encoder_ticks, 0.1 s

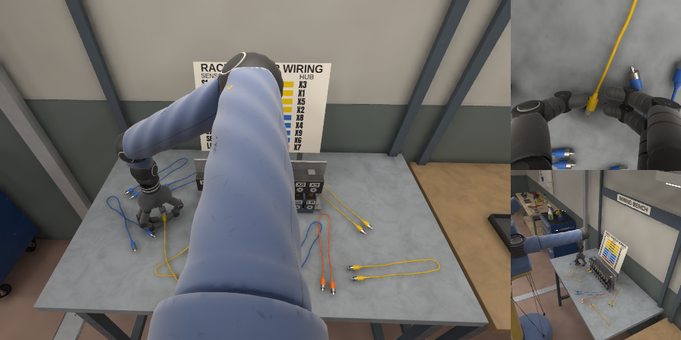R joints 93 6 -126 84 -55 6 49, 769 63 2, -1 0 -100, -51 86 0, 23, tips 0 -23 158, 15 22 160, -15 21 160. Torso joints 845. Base. Camera 157 -264 853, 72 -1 -70, -2 -100 0
3101,2116,616,3009,1422,2116,2605,23,0,-23,158,15,22,160,-15,21,160,845,0,0,2048

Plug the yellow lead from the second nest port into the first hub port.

3101,2116,616,3008,1422,2116,2605,25,0,-25,159,15,23,160,-15,23,161,844,0,0,2048
